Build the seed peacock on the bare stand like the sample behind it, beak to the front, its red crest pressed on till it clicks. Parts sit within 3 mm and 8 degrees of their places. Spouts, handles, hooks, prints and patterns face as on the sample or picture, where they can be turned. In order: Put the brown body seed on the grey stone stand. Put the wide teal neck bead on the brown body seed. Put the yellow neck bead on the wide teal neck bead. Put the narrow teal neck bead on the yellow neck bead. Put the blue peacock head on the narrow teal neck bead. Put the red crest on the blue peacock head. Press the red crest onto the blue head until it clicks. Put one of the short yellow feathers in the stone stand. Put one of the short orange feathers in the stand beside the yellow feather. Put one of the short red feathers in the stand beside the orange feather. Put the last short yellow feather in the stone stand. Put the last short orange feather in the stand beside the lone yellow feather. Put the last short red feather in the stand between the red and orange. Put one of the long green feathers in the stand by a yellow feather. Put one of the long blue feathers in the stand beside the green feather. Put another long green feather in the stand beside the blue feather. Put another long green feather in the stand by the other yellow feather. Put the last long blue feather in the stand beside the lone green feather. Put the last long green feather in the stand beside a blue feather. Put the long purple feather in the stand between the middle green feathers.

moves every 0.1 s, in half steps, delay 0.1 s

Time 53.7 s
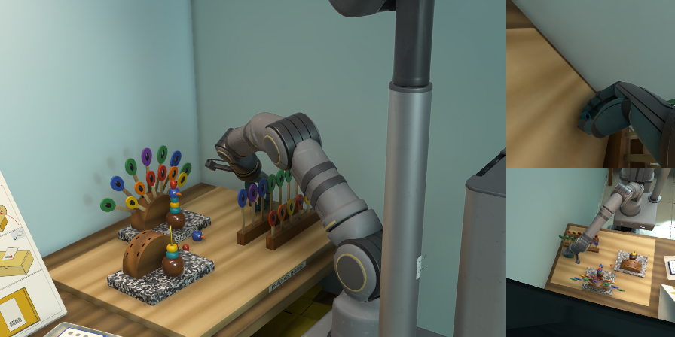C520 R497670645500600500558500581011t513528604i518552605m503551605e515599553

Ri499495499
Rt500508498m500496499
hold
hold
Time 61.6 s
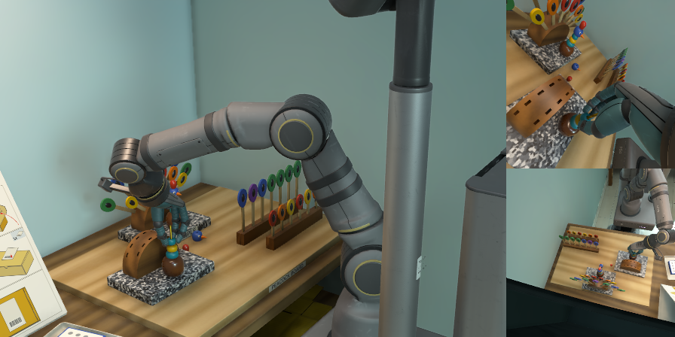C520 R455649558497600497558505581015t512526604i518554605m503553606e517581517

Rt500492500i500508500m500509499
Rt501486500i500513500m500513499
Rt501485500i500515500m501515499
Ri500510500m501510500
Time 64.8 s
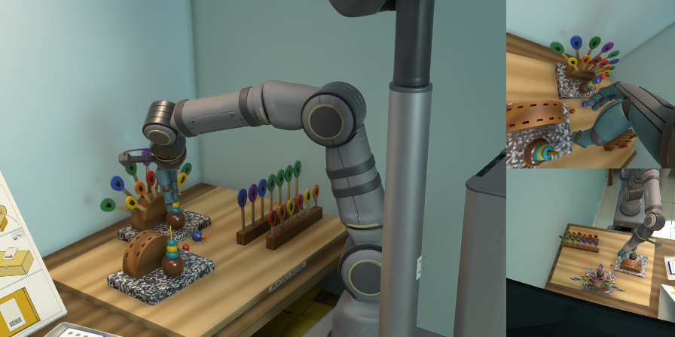C520 R455636572505600497484504599050t512508604i518571605m504571605e531576518

R501508520502456498500
R503510521502456498500
R503508523502456498500
R503510521502456498500
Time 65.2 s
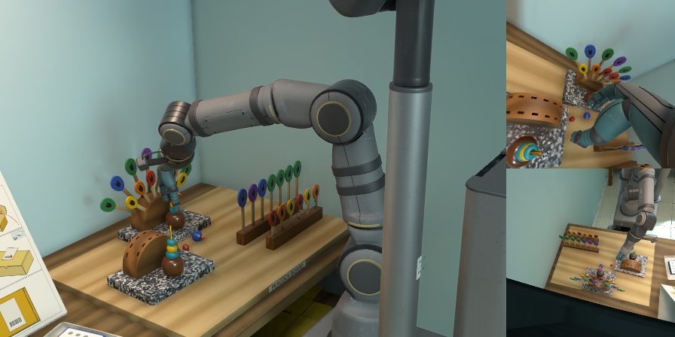C520 R455637576507600500457503590050t512508604i518571605m504571605e534575518

R503510521500456498500
R503510521500456498500
R503510521502456498500
R503512521502456498500
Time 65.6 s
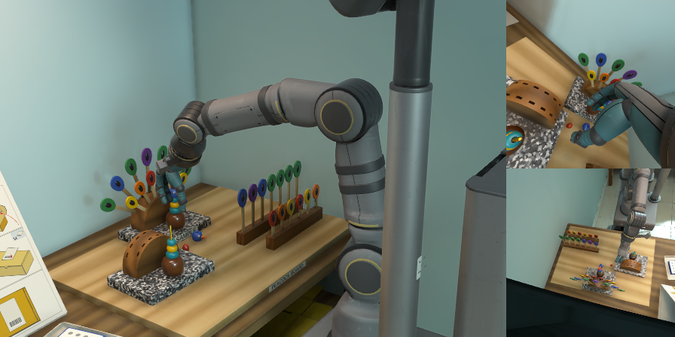C520 R456639580508600503431503572050t512508604i518571605m504571605e536575519

R503512519502456498500
R503512519502456500500
R505512519504454501500
R505512519504454501500
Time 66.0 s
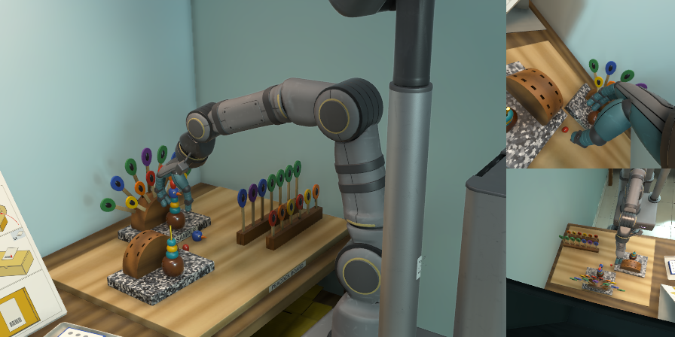C520 R456641583507600506415503553050t512508604i518571605m504571605e535575520

R505512519504456499500
R505512519502456498500
R505512519502456500500
R505514519502454500500
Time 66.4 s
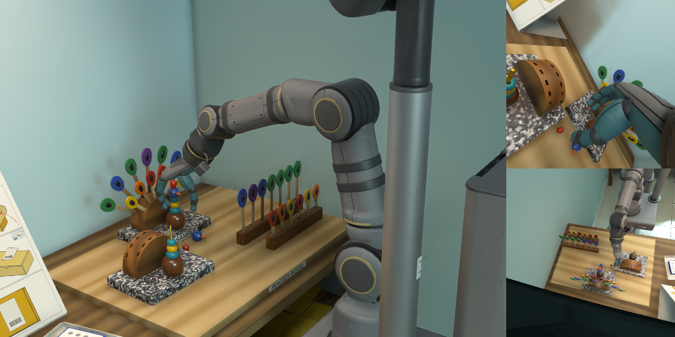C520 R457644587505599511403502524050t512508604i518571605m504571605e533576524

R505512519504454501500
R506512517504454501500
R506512517504456501500
R508514517502456502500
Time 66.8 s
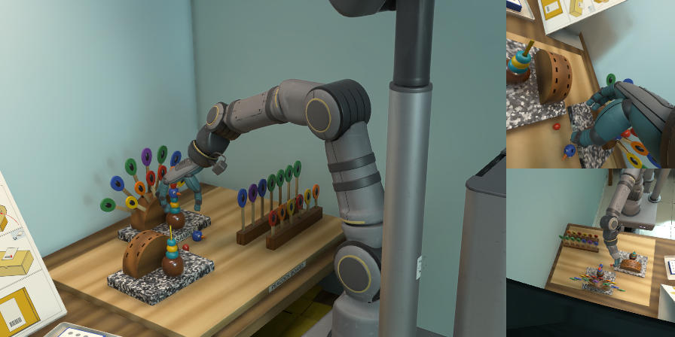C520 R458646589502599513400502499050t512508604i518571605m504571605e531578529

R507514519502456502500
R507514519502456502500
R508514517504456501500
R508514517502456500500
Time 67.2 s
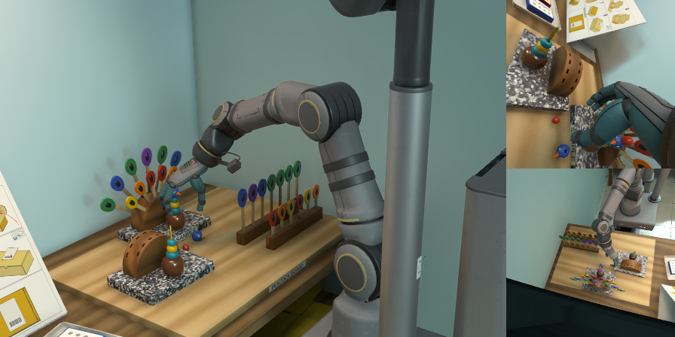C520 R459649593496599515405501467050t512508604i518571605m504571605e528581536

R510514518502456502500
R510514518502456502500
R510514518502456502500
R510514516502456502500
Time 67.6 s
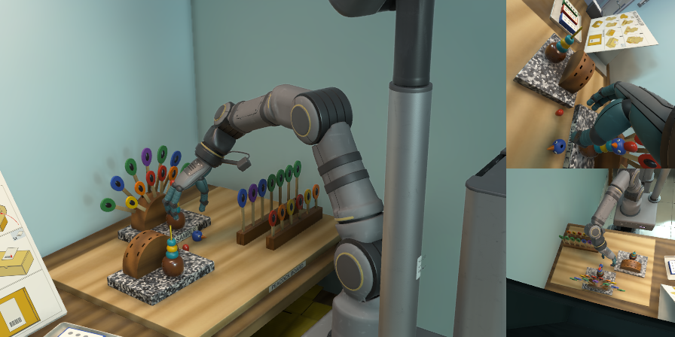C520 R461651596491599514417501445050t512508604i518571605m504571605e526585543

R508514517502456502500
R510514518502456502500
R510514518502456502500
R512516518502456502500
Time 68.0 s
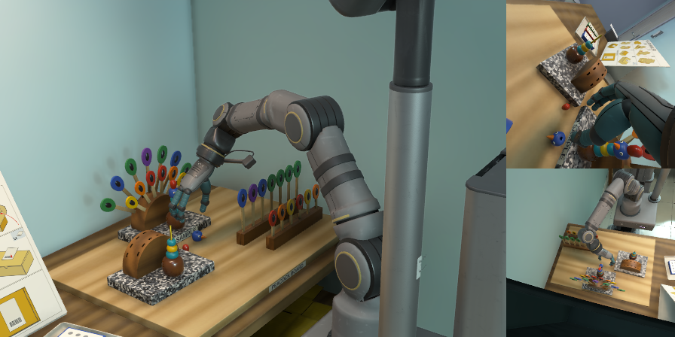C520 R462654599486598512436500423050t512508604i518571605m504571605e523592551

R513518520502458502500
R513518520500462502500
R513516520500470502500
R510514516500480502500
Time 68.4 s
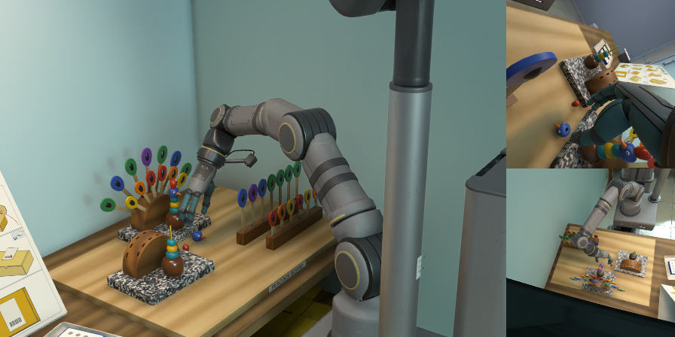C520 R465657602482598508458500409050t512508604i518571605m504571605e521599558

R506510511500488502500
R503504507500494500500
hold
R500500500
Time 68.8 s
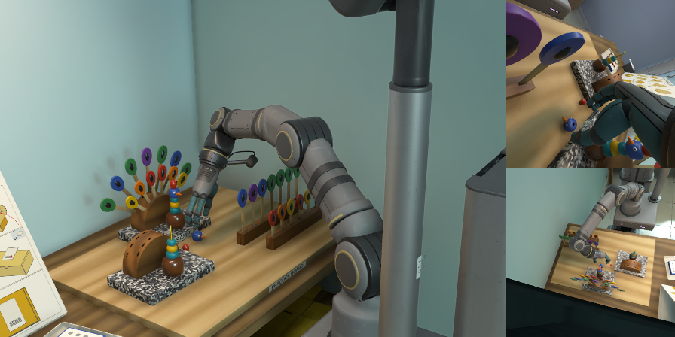C520 R466659604481598507465500406050t512508604i518571605m504571605e520602560

hold
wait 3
R500498498
hold
hold
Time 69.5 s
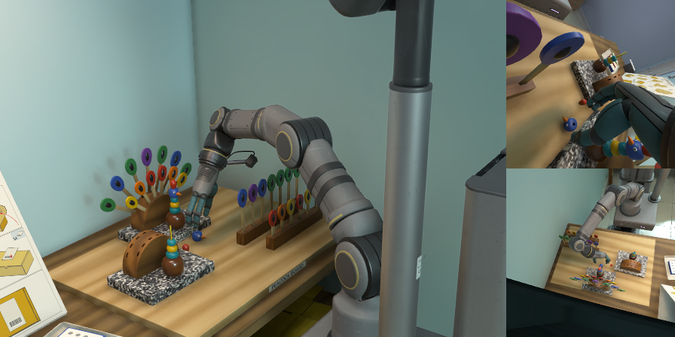C520 R466659604481598507465500406050t512508604i518571605m504571605e520602559

hold
R498506502t500504500i500497500m500497500
R496512501t500506500i500495500m500495500
R493524503
R493534505t500505500i500495500m500495500
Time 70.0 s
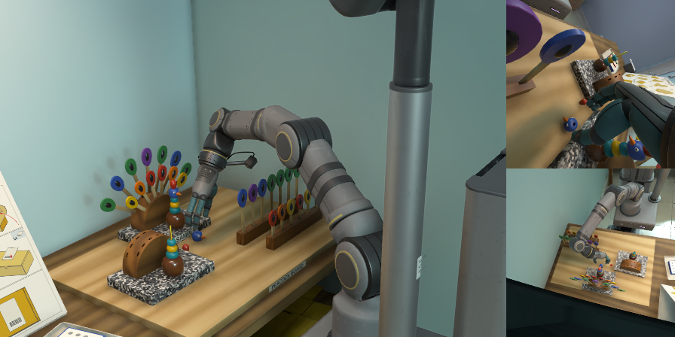C520 R465661604481598507465500406042t513512604i518567605m504567605e520603560

R491540505t500501500i500499500m500499500
R491540505t500505500i500496500m500498500
R493532503t500499500i500499500m499500500
R496522501t500504500i500497500m500498500
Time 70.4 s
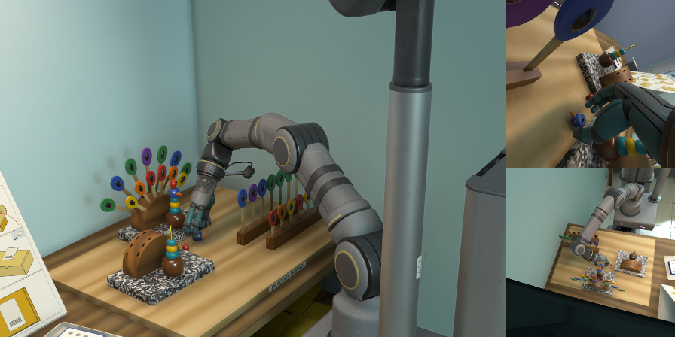C520 R464668605481598507465500406036t513516604i518563605m504564605e518606562

R498510502t500501500i500499500
R500504500t500504500i500497500
Rt500499500i500501500
Rt500499500i500501500
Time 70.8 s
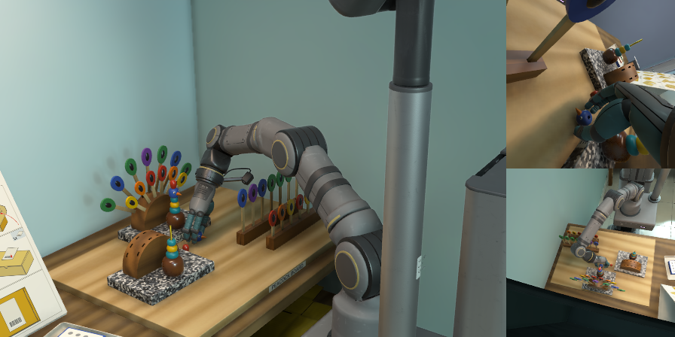C520 R463670605481598507465500406032t513517604i518562605m504563605e518607562

Ri500501500
Rt500503500i500496500m500497500
Rt500509500i500491500m500492500
Rt500502500i500498500m500499500
Rt500506499i500496499m500498500
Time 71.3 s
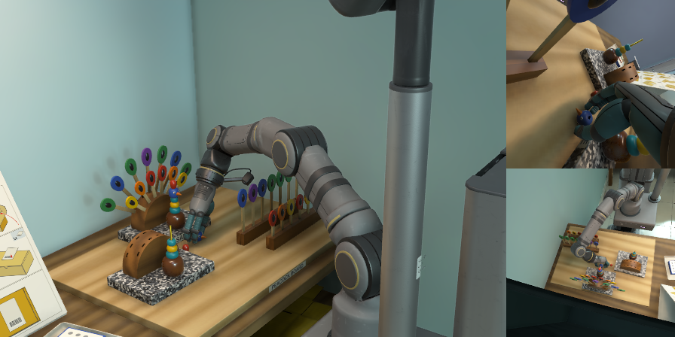C520 R463670605481598507465500406023t513521605i518557606m504558605e518607562

Rt500503500i500495500m500496500
Rt500504500i500495500
Rt500498500i500501500m500495500
Rt501502499i500498499m500500499
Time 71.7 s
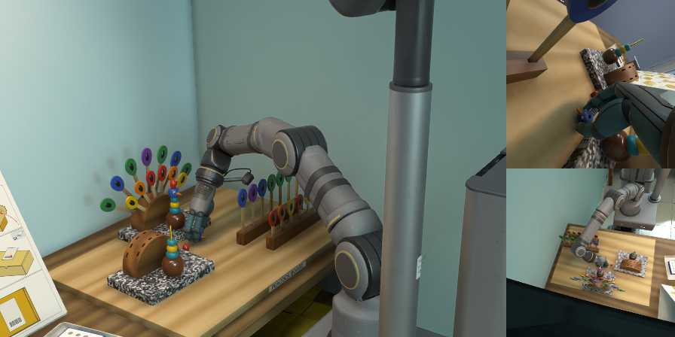C520 R463670605481598507465500406020t512522605i518555606m504555605e518607562

Rt501507498i500496498m500500499
Rt501509498i500494499m500500499
Rt500506499i500496499
Ri500495499
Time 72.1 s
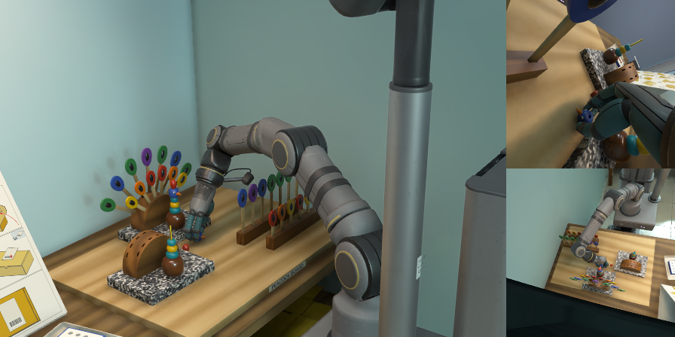C520 R463670605481598507465500406019t513524604i518555605m504555605e518607562

hold
Rm500499500
Rt501506499
hold
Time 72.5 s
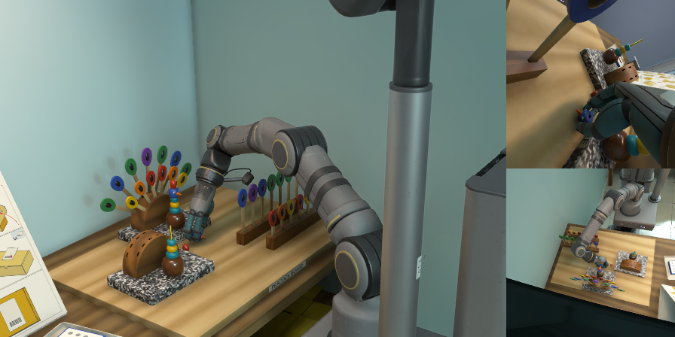C520 R463670605481598507465500406019t512523604i518555605m504555605e518607562

Ri499495499m500498500
Rt502507499i499494499
hold
hold
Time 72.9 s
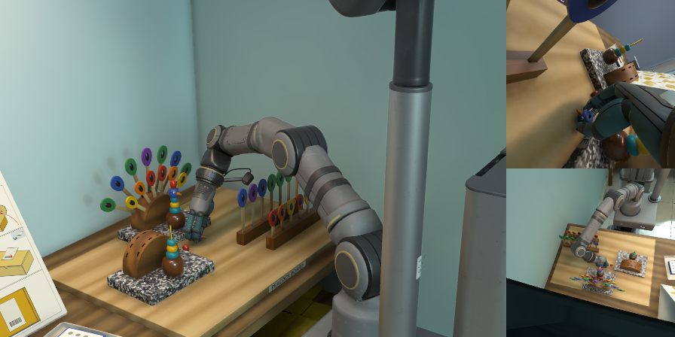C520 R463670605481598507465500406018t512524604i518555605m504554605e518607562

hold
R500494500
R500488500
R498476500
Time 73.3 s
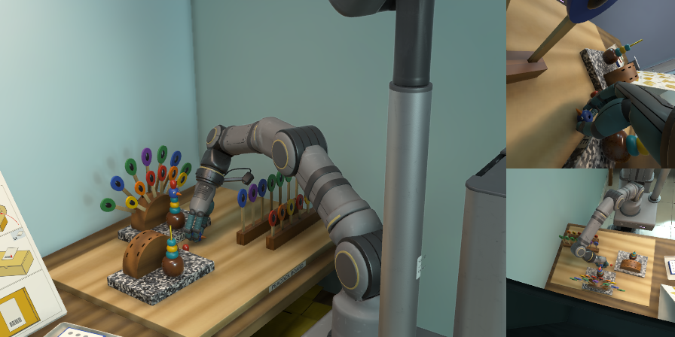C520 R463669605481598507465500406018t513524605i518555606m504554605e518606562

R499464496
R494446487
R492432475500504500500
R488418456500508500500
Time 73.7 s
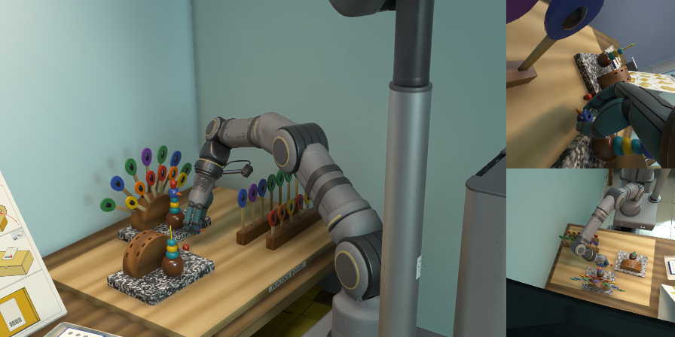C520 R463662603481598507465500406018t513524605i518555606m504554605e519603559

R487410439500514500500
R487408425500518500500
R488412415500522500500
R489420406500524500500t500508498m500498499
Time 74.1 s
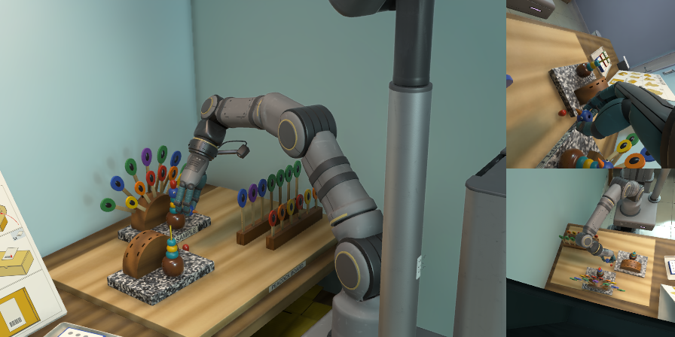C520 R460644590481598510454500411018t513524605i518555606m504554605e523589547

R490428400498524500500t500509498i500493498
R491446394498524500500
R491466392498522500500
R492490400500520500500
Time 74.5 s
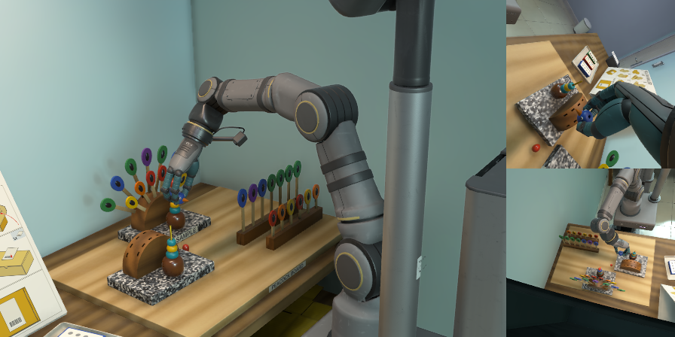C520 R458633573483598512442500418018t512524605i518554606m504554605e531578531

R492506414500514500500
R495516439500508500500
R496518461498504500500
R497512481t502506498i499495498m500499499
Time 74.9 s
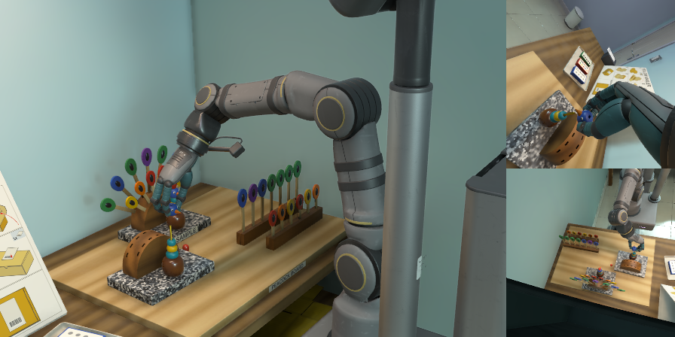C520 R457634558484598514436500423018t512524605i518554606m504554605e536575522

hold
R500500500500500500500
R500500502i500495499m500499500
hold
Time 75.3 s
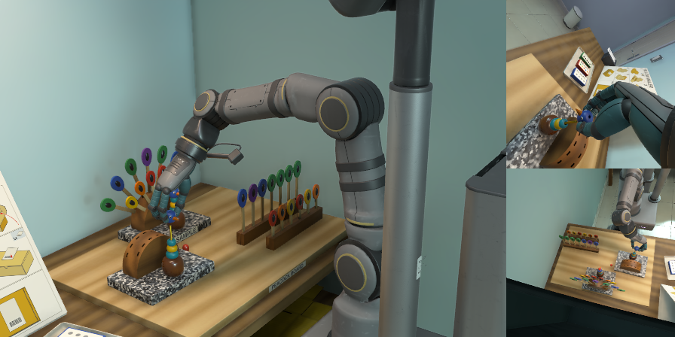C520 R456636556484598513435500424018t513523604i517554605m504554604e536575522

hold
hold
hold
R499498504
hold
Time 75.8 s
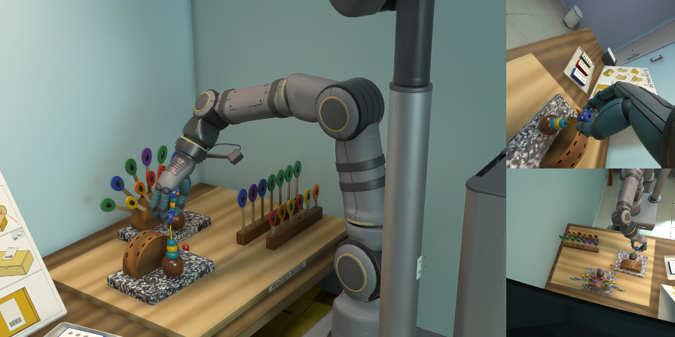C520 R456635557484598513435500424018t513524604i518555605m504554605e536575522

hold
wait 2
R500502502494504499500
R499504504488508496500
R499506504486512496500
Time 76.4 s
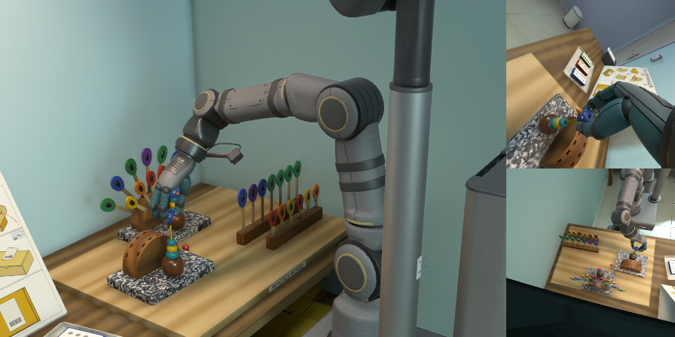C520 R456636557485598512434499425018t513524604i518555605m504554605e536575523

R499504504486512496500
R500506502490508497500
R500506502
R500506502
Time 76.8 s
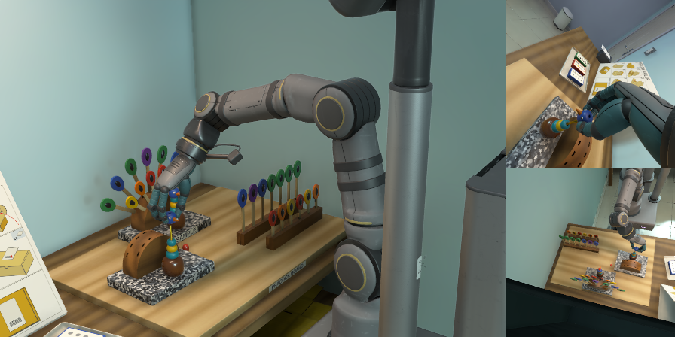C520 R456637557488599505430495429018t513524604i518555605m504554605e535576524

R500504502
R500504502
R500504500
R500504500
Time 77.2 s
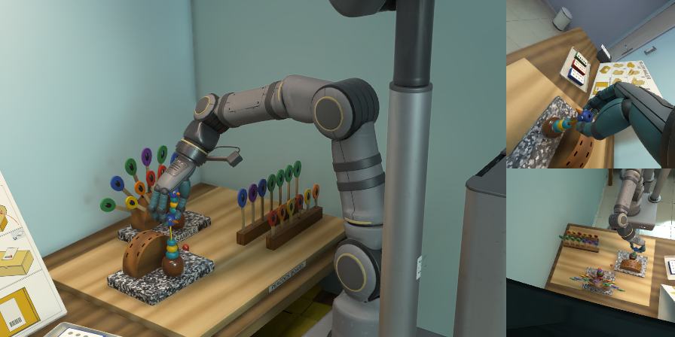C520 R456638557488599505430495429018t513524604i518555605m504554605e535576524

R500504500
R500504502t500506499
R500506502
R500508502
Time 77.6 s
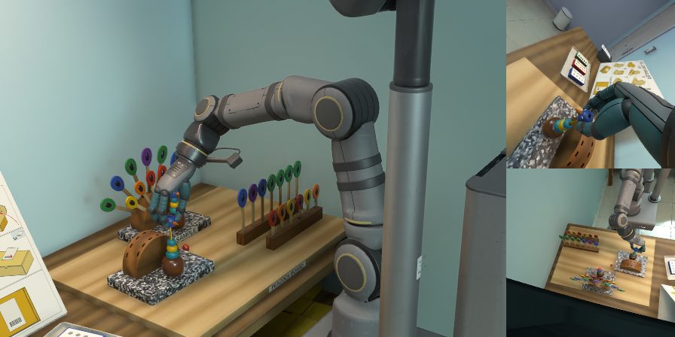C520 R456639557488599505430495429018t512523604i518554605m504554605e535576525

R500510500
R500512500
R500512500
R500512500
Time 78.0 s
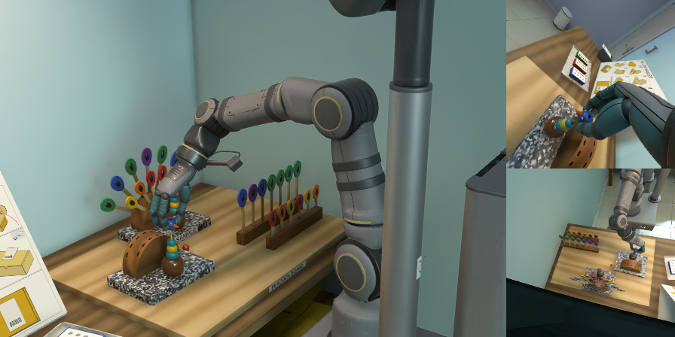C520 R456641557488599505430495429019t512523604i518554605m504554605e534576525

R500512500
R500512500
R500512500
R500510500
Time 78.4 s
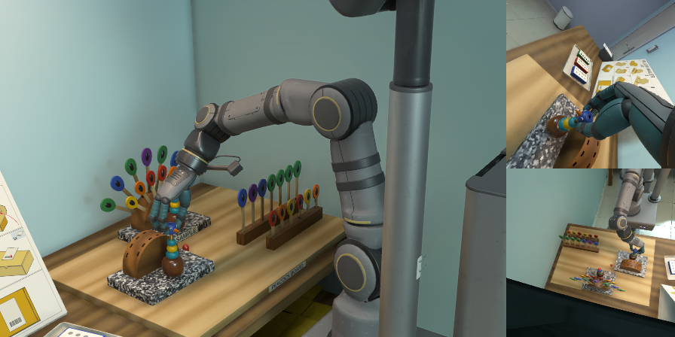C520 R456643557488599505430495429019t512523604i518554605m504554605e534576525

R500510500t502507499
R500512500
R500512500
hold
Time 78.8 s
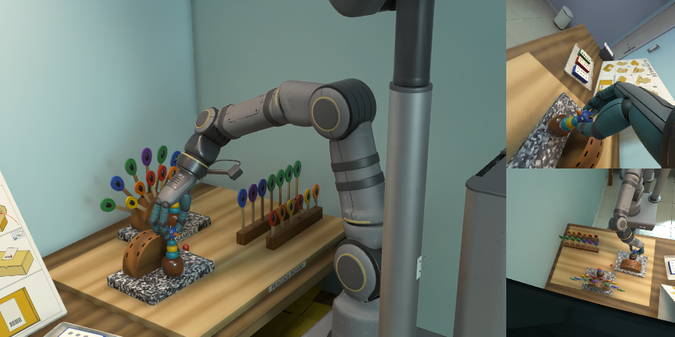C520 R456645557488599505430495429018t512523605i518554605m504554605e534576526

hold
hold
hold
hold
